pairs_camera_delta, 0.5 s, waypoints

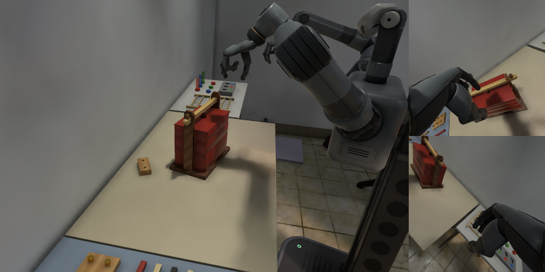R 345 -374 1468, -3 89 46, -100 -2 -3, 30, tips 16 23 123, 26 70 124, 6 70 124, -13 40 66. L 103 -210 1029, -4 89 46, 99 11 -13, 28, tips 17 -16 123, 26 -77 125, 6 -44 75, -13 -40 67. Base. Camera 636, 4 -89 -46

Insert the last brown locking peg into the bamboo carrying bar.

done
